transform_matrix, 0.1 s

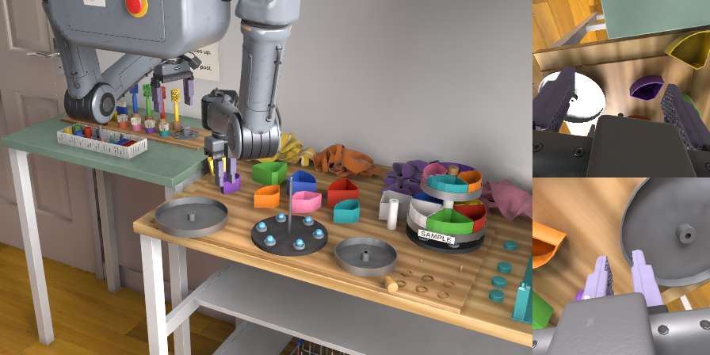R 345 42 112, 0 0 -100, -88 48 0, 24. L 440 266 258, 0 0 -100, 95 -32 0, 94. Base. Camera -1008 -799 830, 81 43 -41, 47 -88 1
right matrix: -0.477 -0.879 -0.005 0.345 -0.879 0.477 0.000 0.042 0.002 0.004 -1.000 0.112; gripper: 0.024
left matrix: 0.318 0.948 -0.004 0.440 0.948 -0.318 0.001 0.266 0.000 -0.004 -1.000 0.258; gripper: 0.094
base: 0.000 0.000 0.000

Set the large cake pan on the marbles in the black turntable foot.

right matrix: -0.492 -0.871 0.004 0.350 -0.871 0.492 -0.001 0.051 -0.001 -0.004 -1.000 0.078
left matrix: 0.318 0.948 -0.005 0.439 0.948 -0.318 0.000 0.266 -0.001 -0.004 -1.000 0.257
